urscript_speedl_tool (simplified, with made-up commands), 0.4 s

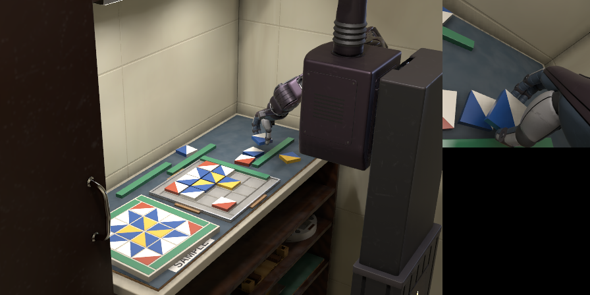R 133 868 1904, -3 100 7, -46 -8 89, 43, tips 13 11 105, 20 66 105, 5 66 105, -8 34 49, -18 33 44. Base. Camera 933, 0 43 90, 100 -1 0

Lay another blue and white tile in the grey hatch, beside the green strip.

speedl(in_tool([0.233, -0.177, -0.013, -0.13, 0.09, -0.76]), a=5)
rq_move(167)
set_thumb([-0.001, 0.003, -0.002])
set_index([0.000, 0.000, 0.000])
set_middle([0.000, 0.000, 0.000])
set_ring([-0.002, 0.002, -0.002])
set_little([-0.001, 0.002, -0.002])
set_base([0.000, 0.000, 0.000])
